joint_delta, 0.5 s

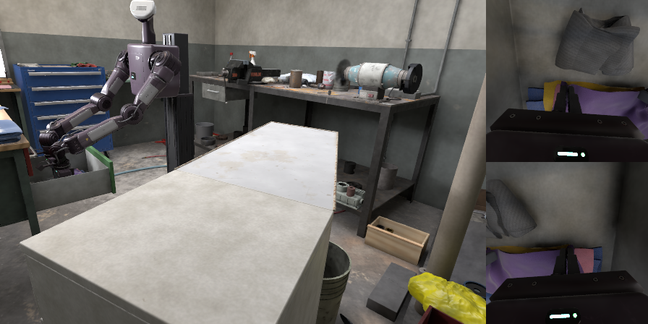R joints 36 -2 -17 34 -30 -65 44, 570 -94 505, 0 8 -100, -1 -100 -8, 3. L joints 36 -6 -14 33 -21 -66 33, 572 77 503, 0 -8 -100, -1 -100 8, 4. Torso joints 591. Base. Camera 863 1608 1160, -65 -68 -34, -73 68 4

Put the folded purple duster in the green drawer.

R492506499514496498502547 L496503504509495494501546 B500500500
